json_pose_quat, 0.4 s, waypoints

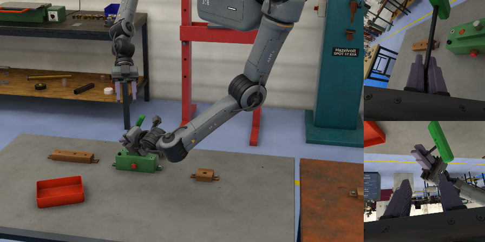R 319 -235 298, 34 66 -67, -91 42 -5, 46. L 374 -159 174, 4 -93 -36, -47 30 -83, 10. Base. Camera 1126 1268 971, -52 -75 -41, -82 57 0
{"right": {"position": [0.319, -0.235, 0.298], "rotation": [0.351, -0.500, 0.766, 0.199], "gripper": 0.046}, "left": {"position": [0.374, -0.159, 0.174], "rotation": [0.119, 0.211, -0.799, 0.551], "gripper": 0.010}, "base": [0.000, 0.000, 0.000]}

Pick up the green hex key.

{"right": {"rotation": [0.351, -0.499, 0.767, 0.199]}, "left": {"position": [0.373, -0.158, 0.185], "rotation": [0.282, 0.406, -0.687, 0.532], "gripper": 0.000}}
